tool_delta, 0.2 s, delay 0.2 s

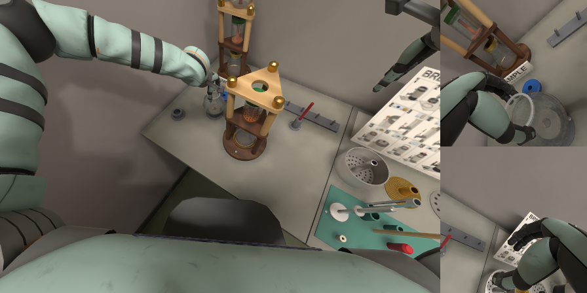R 333 210 248, 0 100 0, 80 0 60, 45, tips 12 11 104, 20 68 105, 6 68 105. L -31 426 434, 0 100 0, -31 0 -95, 47, tips 13 -10 104, 20 -69 105, 5 -69 105. Base. Head 4 55. Camera 1321, -1 90 43, 100 1 0

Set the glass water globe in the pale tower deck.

R500500500500500500501t500500500i500501500m500500500 L500500481500500500484t501484498i499510499m500509498
